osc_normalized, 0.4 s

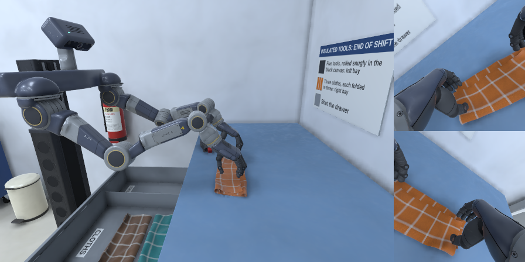R 721 -92 895, 0 8 -100, 100 2 0, 46, tips 14 16 124, 21 77 125, 4 78 126, -13 78 121, -27 79 109. L 715 106 895, 0 -9 -100, -100 -2 0, 45, tips 15 -17 124, 21 -77 125, 4 -77 125, -13 -78 121, -27 -80 109. Base. Camera 742 -814 1282, -19 94 -30, 98 18 -4

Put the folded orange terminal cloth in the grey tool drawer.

[0.198, 0.006, -0.138, -0.001, 0.021, -0.014, 0.10, 0.003, 0.007, 0.000, 0.000, 0.000, 0.000, 0.000, 0.000, 0.000, 0.000, 0.000, 0.000, 0.001, -0.006, 0.000, 0.203, 0.005, -0.141, -0.001, 0.021, 0.005, 0.09, -0.001, -0.007, 0.000, 0.000, 0.007, -0.001, 0.000, 0.000, 0.000, 0.000, 0.007, 0.000, 0.000, 0.007, 0.000, 0.000, 0.000, 0.000]
